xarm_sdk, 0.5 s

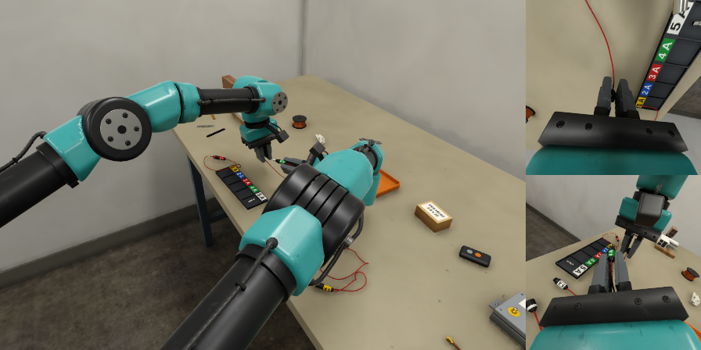R 803 -39 95, -1 100 -2, 86 2 50, 9. L 853 69 66, 5 -12 -99, -87 48 -10, 11. Camera 165 -393 600, 67 46 -59, 54 -84 -4
right.set_servo_cartesian([803.1, -39.4, 94.9, 92.7, -59.8, 178.4])
right.set_gripper_position(82)
left.set_servo_cartesian([853.5, 69.0, 66.0, -174.2, -4.5, -119.4])
left.set_gripper_position(97)

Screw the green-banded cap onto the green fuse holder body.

right.set_servo_cartesian([803.1, -39.2, 95.0, 92.7, -59.8, 178.4])
right.set_gripper_position(0)
left.set_servo_cartesian([837.6, 65.3, 91.5, -179.9, 1.0, -160.1])
left.set_gripper_position(0)
